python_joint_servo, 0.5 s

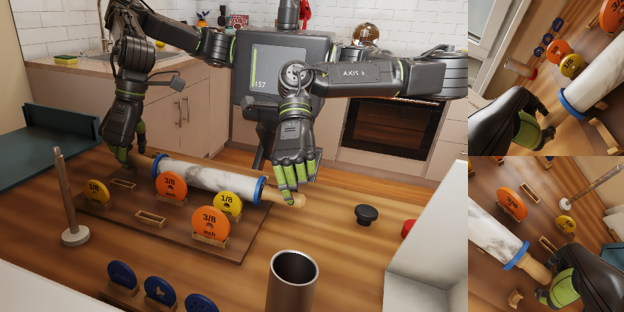R joints 115 34 -120 87 96 -71 46, 528 -199 49, -38 -13 -91, 92 0 -39, 21, tips 15 23 124, 15 74 125, 6 43 70, -9 40 62, -22 40 56. L joints 99 36 -98 110 53 -88 71, 526 161 50, 4 28 -96, -100 -2 -5, 9, tips 15 -32 123, 15 -66 125, 7 -45 63, -10 -43 56, -22 -42 51. Torso joints 327. Camera 1047 240 378, -84 -32 -44, -38 93 4
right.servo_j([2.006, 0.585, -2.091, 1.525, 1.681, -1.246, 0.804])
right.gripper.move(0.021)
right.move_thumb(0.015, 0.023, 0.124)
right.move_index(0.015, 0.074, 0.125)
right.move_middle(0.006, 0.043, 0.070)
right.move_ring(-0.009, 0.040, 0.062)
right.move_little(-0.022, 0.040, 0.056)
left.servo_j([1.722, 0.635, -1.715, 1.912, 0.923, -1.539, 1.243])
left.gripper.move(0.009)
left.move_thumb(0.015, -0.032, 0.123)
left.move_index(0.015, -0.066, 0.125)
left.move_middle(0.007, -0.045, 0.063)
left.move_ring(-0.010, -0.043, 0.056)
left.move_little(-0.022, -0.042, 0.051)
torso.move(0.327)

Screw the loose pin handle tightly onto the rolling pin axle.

right.servo_j([2.085, 0.702, -2.159, 1.851, 1.296, -1.089, 1.168])
right.gripper.move(0.015)
right.move_thumb(0.015, 0.029, 0.124)
right.move_index(0.015, 0.073, 0.125)
right.move_middle(0.006, 0.043, 0.073)
right.move_ring(-0.010, 0.041, 0.066)
right.move_little(-0.021, 0.039, 0.060)
left.servo_j([1.701, 0.396, -1.666, 1.227, 1.518, -1.699, 0.664])
left.gripper.move(0.000)
left.move_thumb(0.018, -0.049, 0.117)
left.move_index(0.018, -0.046, 0.119)
left.move_ring(-0.011, -0.044, 0.055)
left.move_little(-0.021, -0.042, 0.051)
